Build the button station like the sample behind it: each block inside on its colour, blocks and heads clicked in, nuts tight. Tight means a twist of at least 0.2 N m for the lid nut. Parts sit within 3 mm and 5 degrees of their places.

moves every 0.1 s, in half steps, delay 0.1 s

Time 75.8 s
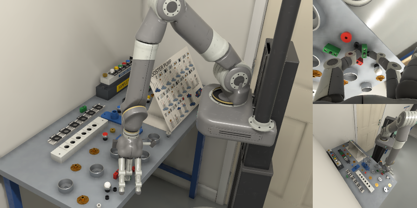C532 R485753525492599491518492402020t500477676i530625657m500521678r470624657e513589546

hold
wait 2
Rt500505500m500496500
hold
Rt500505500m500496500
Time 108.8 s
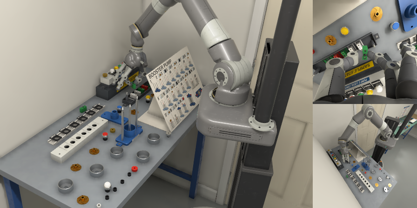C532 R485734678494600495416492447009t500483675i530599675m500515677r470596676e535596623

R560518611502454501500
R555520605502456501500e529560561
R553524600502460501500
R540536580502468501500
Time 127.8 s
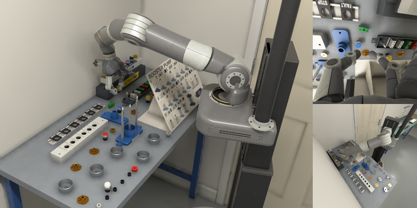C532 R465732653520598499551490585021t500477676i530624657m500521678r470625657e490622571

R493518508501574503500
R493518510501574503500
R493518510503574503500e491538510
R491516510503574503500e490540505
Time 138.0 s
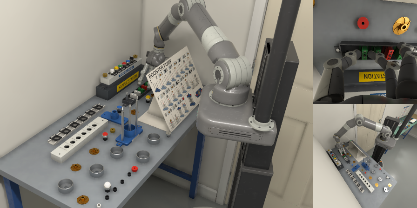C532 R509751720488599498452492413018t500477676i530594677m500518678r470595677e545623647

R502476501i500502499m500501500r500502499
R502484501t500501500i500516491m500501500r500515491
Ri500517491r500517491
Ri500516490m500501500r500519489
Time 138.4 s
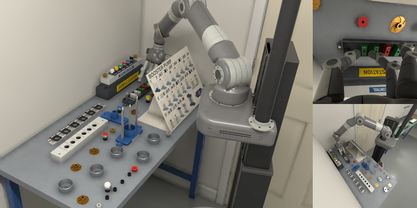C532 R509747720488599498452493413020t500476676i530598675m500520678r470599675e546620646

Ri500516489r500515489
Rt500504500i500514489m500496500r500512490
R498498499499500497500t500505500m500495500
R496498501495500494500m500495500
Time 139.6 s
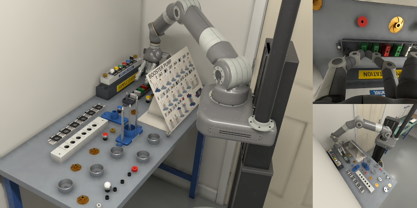C532 R508747721496600493451492413000t500488676i530621660m500509679r470624658e541627647

R500514500t500514493i500496503m500477488r500493506
R500512500t500509496i500493506m500487494r500490508
R501516498t500502500i500497502m500492497r500493505
R501518498t500502500i500503498r500499500
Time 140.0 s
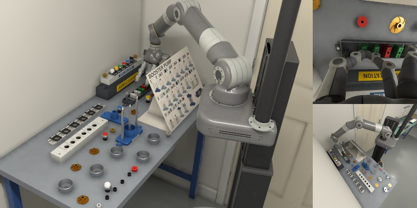C532 R508749721496600493451492413000t500492674i530615665m500507678r470618663e541628647

R501522498i500505496m500492497r500500499
R503526499i500502498r500501499
Ri500502498m500492497r500501500
R503524499t500503499i500500499m500491497
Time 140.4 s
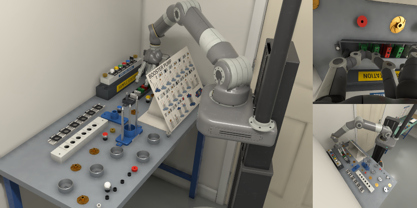C532 R508749721495600493451492413000t500491674i530617663m500507677r470615664e541628648

Rt500504498i500499501m500490496
Rt500503499m500491497
Rt500502500i500499501m500494499r500501499
R501516498t500501500i500500499m500498499
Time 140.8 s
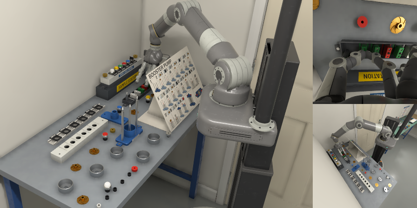C532 R508750721495600493451492413000t500491674i530617663m500507677r470617664e541628648

R501508498t500499500m500500499r500501500
R499498496t500498500i500501499m500501499
R499486496t500496501m500503500
R500470500t500495500m500505500
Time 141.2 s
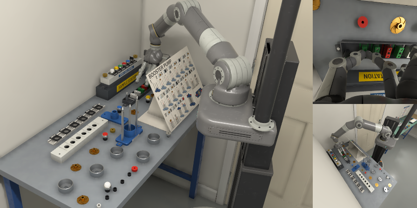C532 R508749721496600493451492413000t500490674i530617663m500508677r470618663e541628647

R500462500t500489501i500504497m500511501r500504497
R500456500t500489501i500505496m500510501r500505496
R500452500i500506495m500508501r500505495
R500458500r500505496
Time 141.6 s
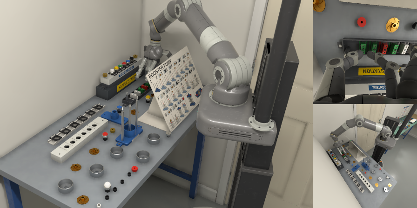C532 R508742721496600493451492413013t500481675i530620661m500518678r470619662e542623646

R500472500t500497500i500503498r500504496
R501488498
R500496500t500499500r500505496
hold
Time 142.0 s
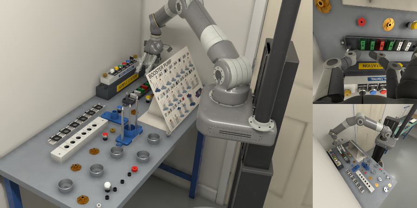C532 R508735720496600493451492413021t500477676i530625657m500521678r470621660e543619644

hold
Rm500501500r500501499
Rt500490504i500495504m500510503r500495504
Rt500468508i500485511m500529506r500484512
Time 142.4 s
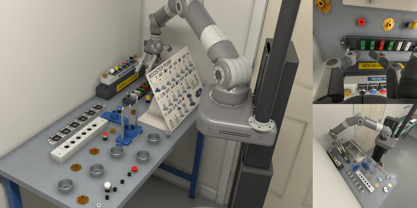C532 R508735721496600493451492413022t500476676i530625657m500521678r470625657e542619644

Rt500445504i500477515m500551503r500474517
Rt500446498i500473516m500552498r500472516
Rt500457493i500480511m500537495
Rt500475493m500523495
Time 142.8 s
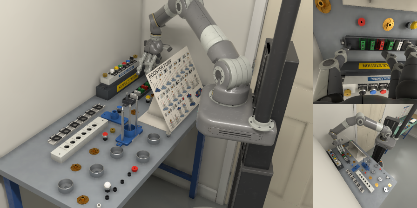C532 R508735721496600493451492413113t500431683i530602672m500568683r470601673e543619644

Ri500495502r500496502
Rt500495498
R499498497t500502499i500495500m500497499r500494501
R493492487500496500500t500511500i500488500m500488500r500487501
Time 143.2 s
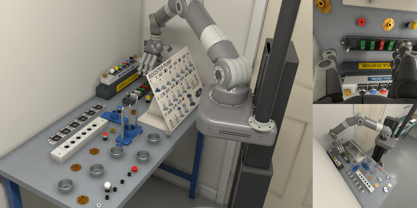C532 R508735721496600493451492413152t500408676i530591678m500590678r470591678e543619644

R487484475501492498500i500489500r500488500
R476488457501486498500t500509499i500489499m500490499r500490499e479470475
R465496437499480497500t500507499i500489499m500490499r500490499
R453502421499474496500t500507499i500489499m500489499r500489499
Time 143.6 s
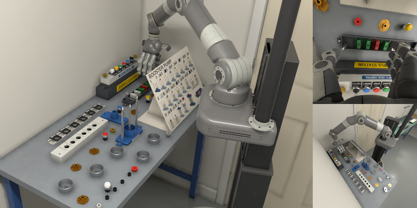C532 R505733715497600493456492410135t500419677i530577678m500577679r470577679e540614641

R447504408499470496500t500507499i500488500m500488500r500488500
R443504399499468496500t500507499i500487500m500487500r500488500
R443504399500468494500t500508500i500487501m500487501r500487501
R442504398500468494500t500509500i500487500m500487500r500488500
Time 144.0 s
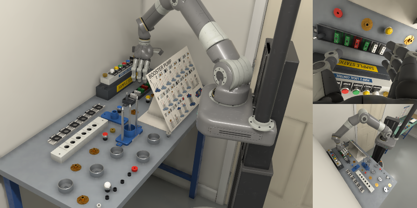C532 R495734696501600493477493403112t500427676i530562678m500563678r470563678e534606632

R442506398499466496500t500510500i500488500m500488500r500488500
R442506398499466496500t500510500i500495500m500495500r500495500
R442504398499468496500t500511500i500495500m500495500r500495500
R442506398501468496500t500511500r500497500e460488448
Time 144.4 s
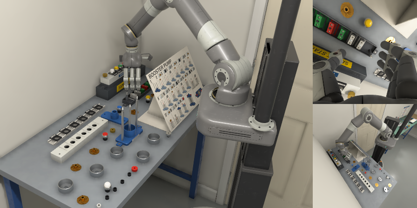C532 R482735674507600494502494400089t500437676i530549678m500549678r470549678e527601622

R443506399501468496500t500511500
R444506397501466496500t500503500i500497500m500497500r500497500
R443508399501466496500t500514499i500491499m500491499r500491499
R442510398501468496500t500501500i500499500m500499500r500499500
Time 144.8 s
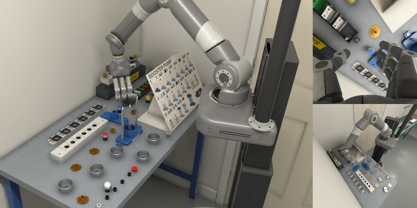C532 R469736651511599498527495404075t500448676i530546678m500546678r470547678e519598611

R442510398503468497500t500515498i500495499m500494499r500494499
R444508397503468497500t500499500i500505500m500504500r500504500
R444508397503466497500
R443508399503466497500
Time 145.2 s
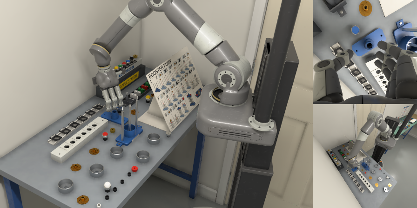C532 R457738629514599503550496413061t500457675i530541677m500541677r470542677e511599599

R443508399503468497500i500502501e465516439
R443508399503468497500e465518437
R445510399503468499500
R449508407503470499500
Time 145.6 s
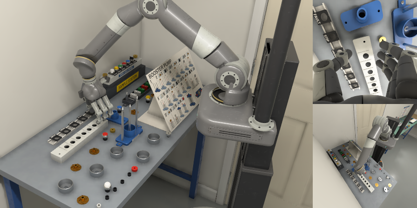C532 R444740607515598509570496429069t500453676i530546678m500545678r470546678e503602586

R456508419504474499500
R464510434503480499500
R470514447502484501500
R480516464502488501500
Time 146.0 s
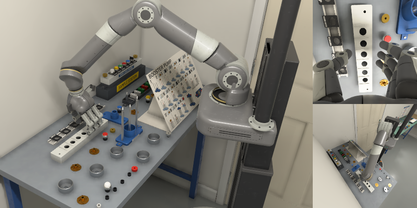C532 R435742588514598514583496444070t500452676i530546678m500545678r470546678e498607576

R487512475500492500500
R493508487
R497502497499498502500
hold
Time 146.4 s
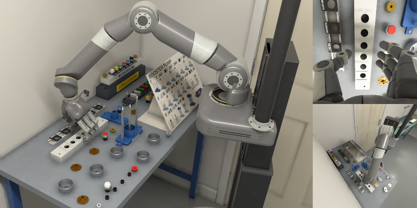C532 R431745582513598516586496450070t500452676i530546678m500545678r470546678e496611573

hold
R502508501
R502520501
R500528500
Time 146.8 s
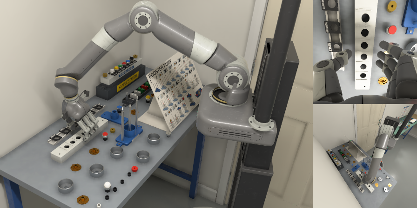C532 R431745582512598516587497450070t500452676i530546678m500545678r470546678e496611573

R499532502
R500528500
R500522500
R500514500
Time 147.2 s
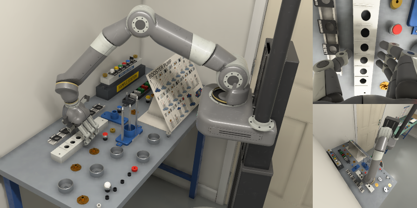C532 R431752583513598516586497450070t500452676i530546678m500545678r470546678e494615573

R502508501
hold
hold
hold
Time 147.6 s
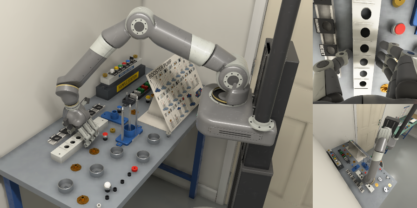C532 R431754583512598516587497450070t500452676i530546678m500545678r470546678e493616573

Rt500505500i500495499m500495500r500495500
hold
R500500500t500505500i500495500
Rt500505500i500495500m500495500r500495500
Rt500505500
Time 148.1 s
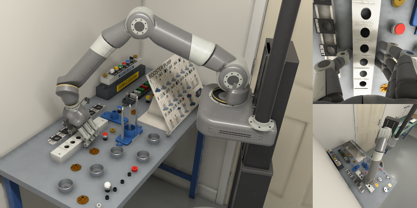C532 R431754583512598516587497450062t500456676i530542678m500541678r470541678e493616573

Rt500500501i500495500m500496500r500495500
Rt500499500i500495500m500496500r500495500
Rm500501500r500501500
Rt500510498i500498500m500498500r500498500
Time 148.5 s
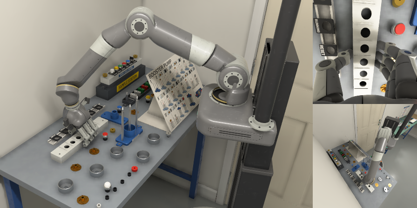C532 R431754583512598516587497450056t500457676i530536678m500537678r470536678e493616573

Rt500521496i500494499m500493499r500493499
Rt500527493i500490498m500488498r500488498
Rt500524493i500488497
R500490500t500525493i500486497m500486497r500485497
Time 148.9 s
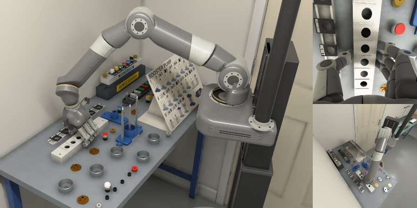C532 R431754583512598516587497450052t500461676i530537678m500537678r470537678e493616573

R500472500
R504450508500510500500t500524493
R510432522500524500500
R519416539500542500500
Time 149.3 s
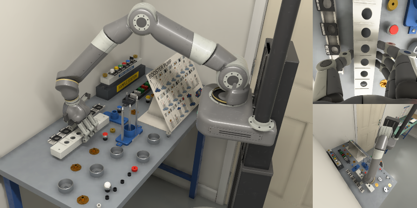C532 R432746584513598515584497445052t500461676i530537678m500537678r470537678e495612574

R528404553500558500500
R531396562499570497500e541444517
R532394564499574497500
R534394565501574498500
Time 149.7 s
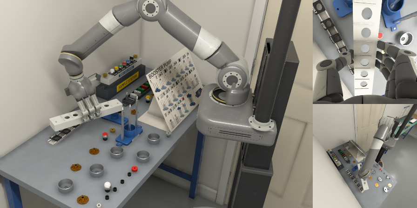C532 R438725595518598507551497414052t500461676i530537678m500537678r470537678e503600577

R536394566501574498500
R536412566498574499500
R534442565498574499500
R536472568501576498500
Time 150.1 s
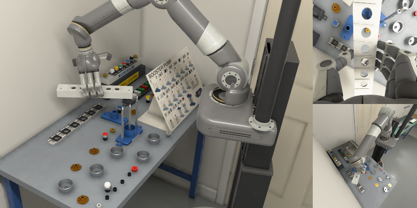C532 R446705609519598496497497400052t500461676i530537678m500537678r470537678e513590582

R536490568501576498500
R536498566498574499500
R536502566500574500500
R538508566501574498500
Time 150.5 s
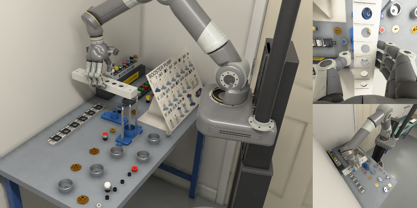C532 R453703623514598486443496418052t500461676i530537678m500537678r470537678e517587588

R539516564500572500500e507502519
R537522564500574500500
R537524564500574500500
R537524564500574500500
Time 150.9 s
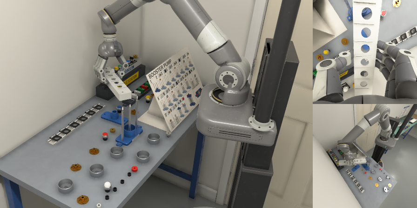C532 R461707637505598480407497462052t500461676i530537678m500537678r470537678e519588592

R537524564500574500500
R539524564502574501500
R539524564502574501500
R541528569500566500500
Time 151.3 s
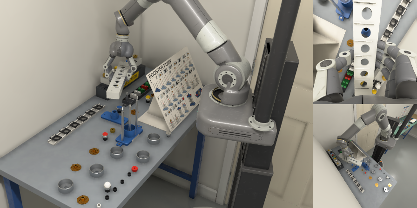C532 R469713651494598481402497518052t500461676i530537678m500537678r470537678e520589598

R548534582500552500500
R553538594502532501500e497532549
R557540601502514501500e500542561
R556540603e507550571
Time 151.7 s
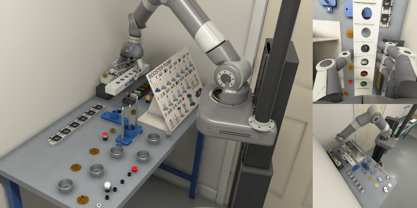C532 R479720670488598484414497550052t500461676i530537678m500537678r470537678e520594606

R558540604e514554576
R555540599e517556572
R551538591e519556567
R539542571
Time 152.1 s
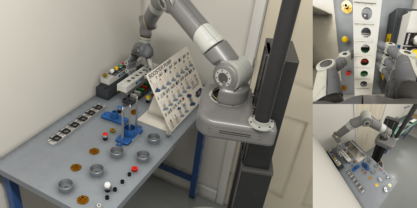C532 R492730693488598484414498551052t500461676i530537678m500537678r470537678e523606622

R524550543
R511548518
R501536504
R500522500
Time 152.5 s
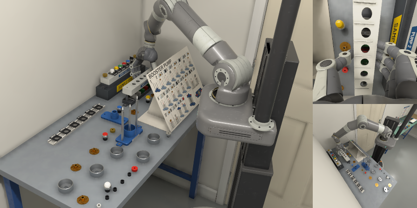C532 R496740701488598484414497550052t500461676i530537678m500537678r470537678e525617632

R501512498
hold
hold
R498498499
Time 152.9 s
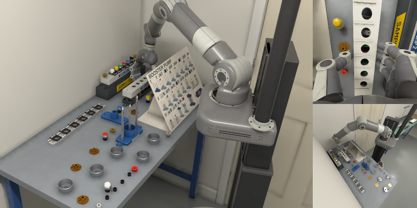C532 R497743701488598484414497550052t500461676i530537678m500537678r470537678e525619633

hold
hold
R501502498
R501506496
R501510496
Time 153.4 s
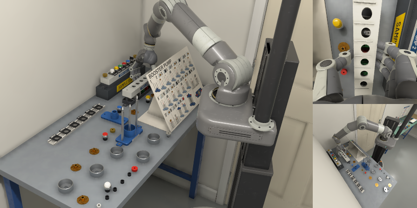C532 R496743701488598484414497550052t500461676i530537678m500537678r470537678e524619633

R501510498
R502508501
R502508501
hold
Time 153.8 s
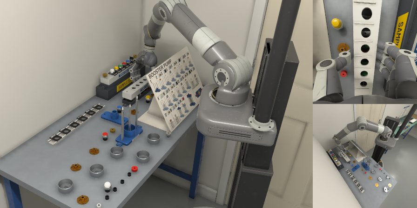C532 R496745701487598484414497550052t500461676i530537678m500537678r470537678e524620633

hold
R500498500
hold
R500500500
R500506500
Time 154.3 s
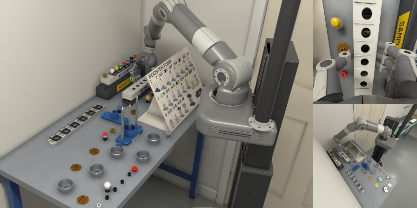C532 R497746701487598484414497550052t500461676i530537678m500537678r470537678e524620633

R500512500
R500516500
R500514500
hold
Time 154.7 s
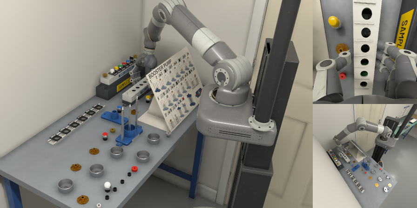C532 R496749701488598484414497550052t500461676i530537678m500537678r470537678e524622634

R501506498
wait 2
R503506497
hold
R498506499
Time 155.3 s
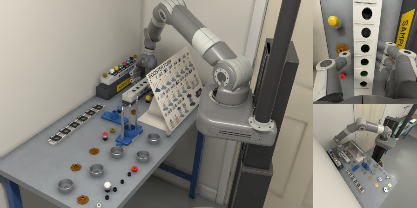C532 R497749701487598485414497550052t500462676i530537678m500537678r470537678e524622634

R496502501
R497502501
R500502500
R503502499
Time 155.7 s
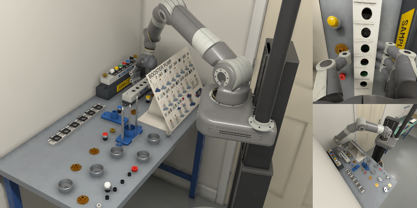C532 R496749701487598484414497551052t500461676i530537678m500537678r470537678e524622634

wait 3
Rt500512498i500493499m500493499r500493499
Rt500501500i500499500m500499500r500499500
Rt500499500i500501500m500501500r500501500
Rt500498500i500503500m500503500r500503500
Rt500497500i500504500m500504500r500504500
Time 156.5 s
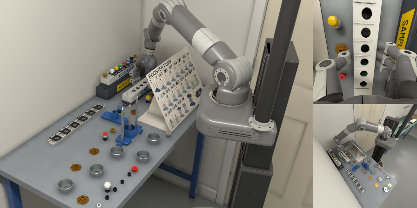C532 R497749701487598484414497551055t500459676i530538678m500538678r470538678e524622634

Rt500493500i500508500m500508500r500507500
Rt500493500i500506500m500506500
Rt500495500
hold
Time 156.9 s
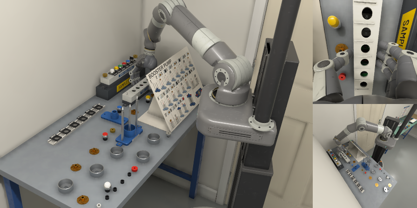C532 R497749701488598484414497550068t500454676i530545678m500545678r470544678e524622634

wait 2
R500496500
R500484500
R500466500
R500444500
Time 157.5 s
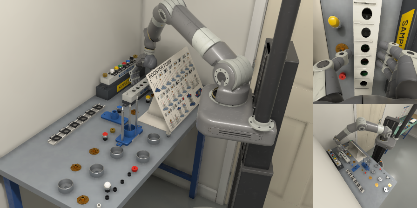C532 R497748701487598484414497550069t500452676i530545678m500545678r470545678e524621634

R500422500
R501414498e504454474
R500418500
R498434499
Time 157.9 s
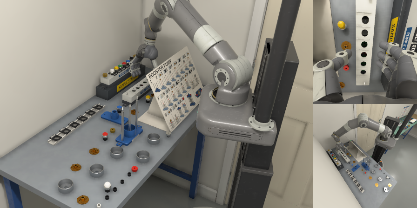C532 R497733701487598485414497550069t500452676i530545678m500545678r470545678e526612630

R500452500
R500472500
R500488500
hold
